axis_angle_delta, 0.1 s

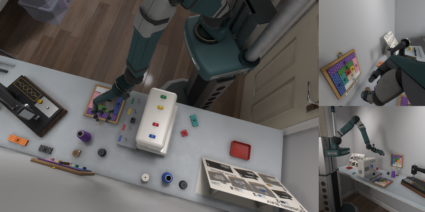R 598 242 324, 31 68 -66, 91 -41 0, 14, tips 15 27 124, 15 67 125, 7 44 74. Base. Camera 464 511 1141, -13 -30 -94, -96 27 5

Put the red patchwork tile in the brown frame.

position: 0.0 -0.1 0.0; rotation: -0.21 -0.14 -0.97 0.1; gripper: 1.3; thumb: 0.0 0.1 0.0; index: 0.0 -0.1 0.0; middle: 0.0 0.0 0.0
base: 0.0 0.0 3.5
